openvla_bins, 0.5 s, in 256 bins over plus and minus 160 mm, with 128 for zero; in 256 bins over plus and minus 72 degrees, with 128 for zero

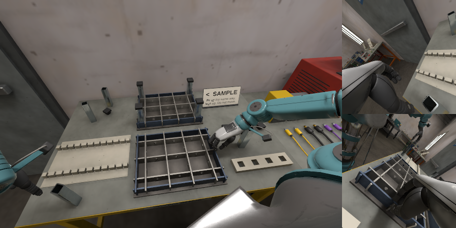R 208 146 628, -7 73 68, -99 4 -15, 10, tips 16 34 124, 21 60 125, 4 60 125. L -398 198 392, -2 71 70, 95 23 -21, 65, tips 15 -5 125, 21 -84 126, 4 -86 126. Base. Head -31 44. Camera 607, 0 -72 -70

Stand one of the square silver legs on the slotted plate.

127 118 119 128 129 128 31 128 128 128 128 128 128 128 128 128 159 139 152 128 121 123 94 128 119 127 128 135 127 128 132 127 128 128 128 128 128
